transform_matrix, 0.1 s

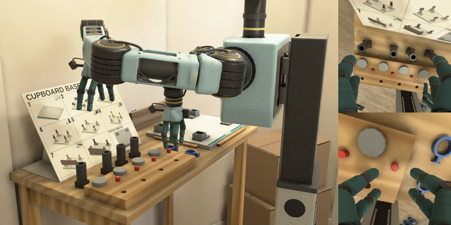R 319 -50 41, 0 0 -100, 8 -100 0, 46, tips 19 -31 131, 19 31 131, -19 31 131, -19 -31 131. L 513 123 207, 0 0 -100, 0 -100 0, 112, tips 19 66 131, 19 -66 131, -19 -66 131, -19 66 131. Base. Camera -163 1160 512, 37 -89 -27, -92 -38 0
right matrix: 0.997 0.079 -0.001 0.319 0.079 -0.997 -0.004 -0.050 -0.001 0.004 -1.000 0.041; gripper: 0.046; thumb: 0.019 -0.031 0.131; index: 0.019 0.031 0.131; middle: -0.019 0.031 0.131; ring: -0.019 -0.031 0.131
left matrix: 1.000 0.000 -0.002 0.513 0.000 -1.000 0.000 0.123 -0.002 0.000 -1.000 0.207; gripper: 0.112; thumb: 0.019 0.066 0.131; index: 0.019 -0.066 0.131; middle: -0.019 -0.066 0.131; ring: -0.019 0.066 0.131
base: 0.000 0.000 0.000

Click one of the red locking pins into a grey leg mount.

right matrix: 0.997 0.078 -0.001 0.318 0.078 -0.997 -0.004 -0.051 -0.001 0.004 -1.000 0.038; gripper: 0.033; thumb: 0.019 -0.020 0.131; index: 0.019 0.020 0.131; middle: -0.019 0.020 0.131; ring: -0.019 -0.020 0.131
